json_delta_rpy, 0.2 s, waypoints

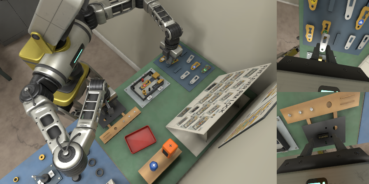R 249 -106 51, 0 0 -100, -49 -87 0, 61. L 464 247 62, -1 1 -100, 86 -50 -2, 20. Base. Camera 551 -396 896, -20 43 -88, 95 31 -6

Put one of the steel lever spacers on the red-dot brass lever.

{"right": {"position": {"x": -0.1, "y": -0.1, "z": 0.0}}, "left": {"position": {"x": -32.4, "y": -54.9, "z": 0.4}, "rotation": {"roll": 0.0, "pitch": 0.9, "yaw": 0.0}, "grip": 0.15}}
